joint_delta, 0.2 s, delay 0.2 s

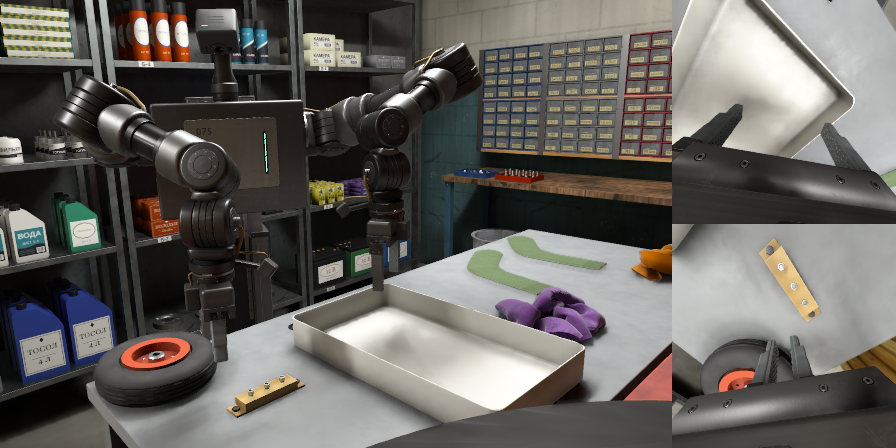R joints 103 2 -125 70 -61 24 -111, 609 -95 82, 0 0 -100, 100 1 0, 18. L joints 116 32 -126 117 -61 10 -137, 472 248 121, 0 0 -100, -79 62 0, 110. Torso joints 697. Base. Camera 1403 -138 460, -93 28 -23, 30 95 -3

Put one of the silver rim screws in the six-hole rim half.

R473409446335516582315500 L501500500500500501500500 B500500500
